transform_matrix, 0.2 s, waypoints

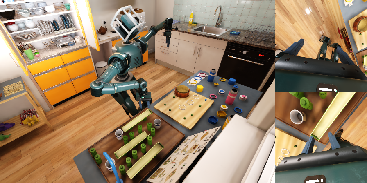R 306 -348 139, 9 -6 -99, -95 -30 -7, 48. L 302 359 388, 1 0 -100, 34 -94 1, 110. Base. Camera 596 -1062 896, -34 71 -62, 92 39 -6
right matrix: 0.291 -0.953 0.088 0.306 -0.953 -0.297 -0.056 -0.348 0.079 -0.068 -0.995 0.139; gripper: 0.048
left matrix: 0.940 0.341 0.005 0.302 0.341 -0.940 -0.005 0.359 0.003 0.007 -1.000 0.388; gripper: 0.110
base: 0.000 0.000 0.000

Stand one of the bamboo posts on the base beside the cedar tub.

right matrix: 0.266 -0.961 0.081 0.282 -0.959 -0.272 -0.080 -0.400 0.099 -0.057 -0.993 0.138
left matrix: 0.940 0.341 0.006 0.302 0.341 -0.940 -0.004 0.359 0.004 0.006 -1.000 0.388
